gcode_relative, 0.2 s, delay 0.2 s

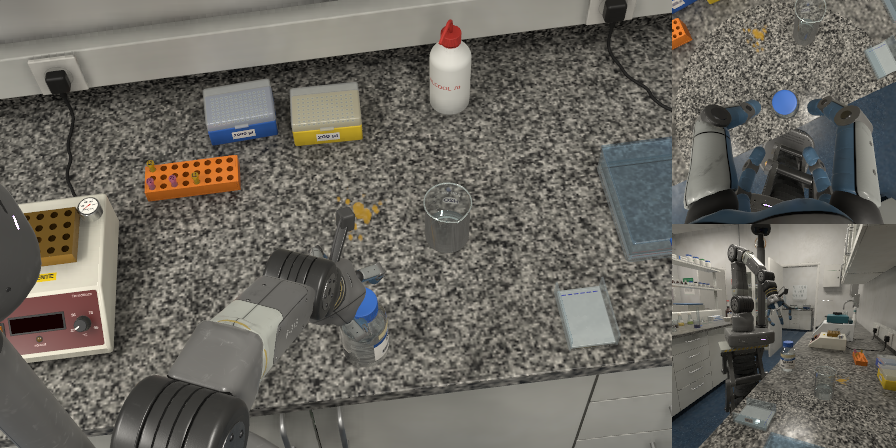R 315 118 236, 43 17 -89, -35 -87 -34, 69, tips 0 -41 123, 41 0 123, 0 42 123, -41 0 123. Camera -98 -324 1283, 39 41 -83, 64 -77 -8

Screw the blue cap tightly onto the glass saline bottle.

M2
